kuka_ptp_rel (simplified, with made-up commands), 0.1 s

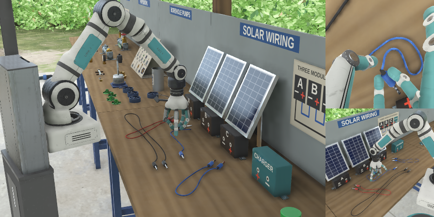R joints 0 32 106 0 43 18, 577 -1 50, -2 0 -100, 95 -30 -2, 25, tips 0 -19 145, 98 -32 141, 14 17 146, -14 16 146, -98 -32 140. Torso joints 679. Base. Camera -402 -1512 719, 49 82 -31, 85 -52 -3

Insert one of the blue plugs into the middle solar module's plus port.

PTP_REL {A1 0.01, A2 0.15, A3 -0.14, A4 0.00, A5 -0.01, A6 -0.02}
GRIP(22.9)
